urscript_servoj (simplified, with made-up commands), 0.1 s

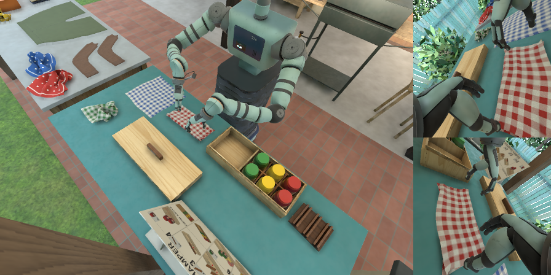R joints 51 39 -39 105 75 -93 49, 517 -96 859, -7 -5 -100, 80 59 -9, 61, tips 12 3 105, 18 76 105, 3 76 105. L joints 56 32 -37 90 75 -89 37, 569 80 858, -7 5 -100, -78 62 9, 61, tips 13 -3 104, 18 -76 105, 3 -76 105. Torso joints 219. Base. Camera 999 469 1646, -45 -33 -83, -67 74 7
right: servoj([0.8940, 0.6743, -0.6822, 1.8345, 1.3060, -1.6189, 0.8515])
right: rq_move(62)
right: set_thumb([0.012, 0.003, 0.105])
right: set_index([0.018, 0.076, 0.105])
right: set_middle([0.003, 0.076, 0.105])
left: servoj([0.9832, 0.5558, -0.6494, 1.5665, 1.3030, -1.5581, 0.6536])
left: rq_move(62)
left: set_thumb([0.013, -0.003, 0.104])
left: set_index([0.018, -0.076, 0.105])
left: set_middle([0.003, -0.076, 0.105])
set_torso([0.219])
set_base([0.000, 0.000, 0.0000])

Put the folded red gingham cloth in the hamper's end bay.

right: servoj([0.8824, 0.6777, -0.6794, 1.8430, 1.3548, -1.5640, 0.6863])
right: rq_move(20)
right: set_thumb([0.012, -0.004, 0.105])
right: set_index([0.018, 0.083, 0.105])
right: set_middle([0.003, 0.083, 0.105])
left: servoj([0.9943, 0.5450, -0.6428, 1.5224, 1.3817, -1.5141, 0.4507])
left: rq_move(58)
left: set_thumb([0.013, -0.002, 0.104])
set_base([0.000, 0.000, -0.0001])
